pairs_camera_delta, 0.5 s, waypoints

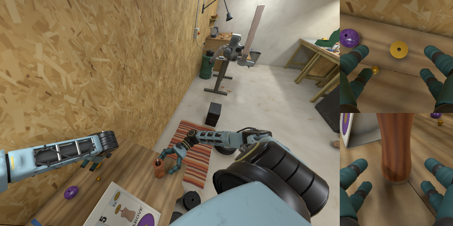R -21 280 612, -74 63 -25, -64 -53 56, 75, tips 19 -46 131, 19 45 131, -19 45 132, -19 -45 131. L -364 215 545, -62 49 62, 18 -67 72, 72, tips 19 44 131, 19 -44 131, -19 -44 131, -19 44 131. Base. Camera 665, 0 -73 -68

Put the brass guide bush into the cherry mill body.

R: position x=+0 y=+0 z=+0 rotation rx=+0.2 ry=+0.4 rz=+0.2 grip=-1 thumb thumb_x=+0 thumb_y=+0 thumb_z=+0 index index_x=+0 index_y=+0 index_z=+0 middle middle_x=+0 middle_y=+0 middle_z=+0 ring ring_x=+0 ring_y=+0 ring_z=+0 | L: position x=-35 y=+34 z=+45 rotation rx=+1.2 ry=+3.8 rz=+10.6 grip=+1 thumb thumb_x=+0 thumb_y=+0 thumb_z=+0 index index_x=+0 index_y=+0 index_z=+0 middle middle_x=+0 middle_y=+0 middle_z=+0 ring ring_x=+0 ring_y=+0 ring_z=+0 | base forward=+0 left=+0 turn_left=+0.0
